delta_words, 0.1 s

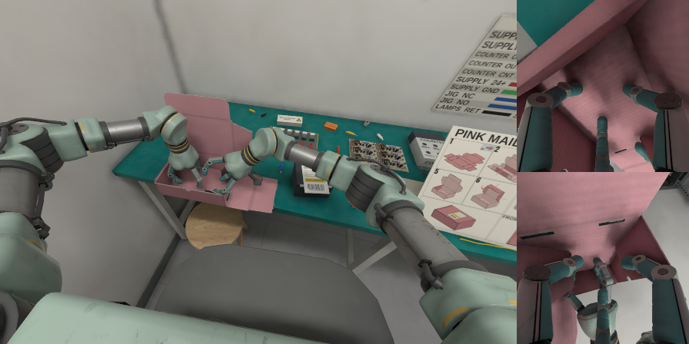R -145 521 406, -75 66 -7, -44 -58 -69, 64, tips 0 -41 146, 33 19 146, -35 20 147. L -242 559 449, 0 100 0, 23 0 97, 67, tips 0 41 147, 36 -21 146, -35 -21 146. Base. Head 9 49. Camera 1376, 0 76 65, 100 0 0

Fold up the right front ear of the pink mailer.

R right 8 up 34 away 8 tipaway 0 open 3t500500500i503504501m500500500 L left 1 down 12 near 1 tipaway 0 open 1t500501500i499502501m496502501 B500500500
